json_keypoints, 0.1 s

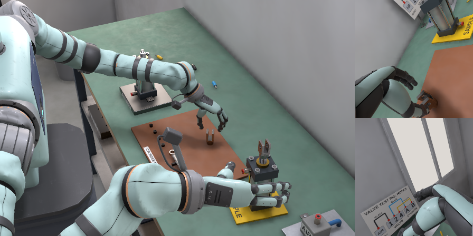R 411 -419 490, 72 57 -39, 63 -77 4, 81, tips 13 -10 103, 18 89 104, 3 90 105. L 532 196 80, 0 0 -100, -92 39 0, 44, tips 13 -11 105, 18 -67 105, 3 -68 105. Base. Camera 161 -938 1066, 18 76 -62, 97 -25 -3
{"right": {"points": [324.6, -487.5, 537.0, 379.6, -380.1, 488.4, 443.2, -458.0, 492.4], "thumb": [12.6, -10.3, 103.3], "index": [17.8, 89.0, 104.3], "middle": [3.4, 89.6, 105.3]}, "left": {"points": [532.2, 196.1, 199.8, 502.6, 208.5, 79.8, 561.5, 183.7, 79.7], "thumb": [12.5, -11.2, 104.6], "index": [17.7, -67.4, 105.5], "middle": [3.3, -67.9, 105.2]}, "base": [0.0, 0.0, 0.000]}

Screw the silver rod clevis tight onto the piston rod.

{"right": {"points": [324.5, -487.3, 537.0, 379.6, -380.0, 488.3, 443.1, -457.8, 492.5]}, "left": {"points": [532.1, 196.5, 183.0, 502.3, 208.3, 63.0, 561.8, 183.6, 63.1], "thumb": [12.7, -10.7, 104.6], "index": [17.7, -66.5, 105.5], "middle": [3.5, -68.4, 105.2]}}
